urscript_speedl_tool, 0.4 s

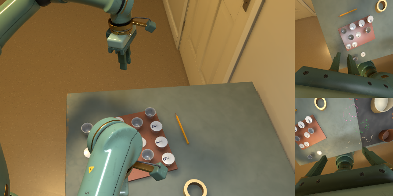R -19 670 261, 0 100 0, 8 0 -100, 110. L -15 700 685, 11 99 -12, -32 -8 -94, 22. Camera 951, 6 79 62, 100 -8 0

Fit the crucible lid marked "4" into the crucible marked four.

speedl(in_tool([0.000, 0.000, 0.000, 0.00, 0.00, 0.00]), a=5) # right
rq_move(0) # right
speedl(in_tool([0.099, 0.000, 0.137, -0.18, 0.23, 0.66]), a=5) # left
rq_move(205) # left
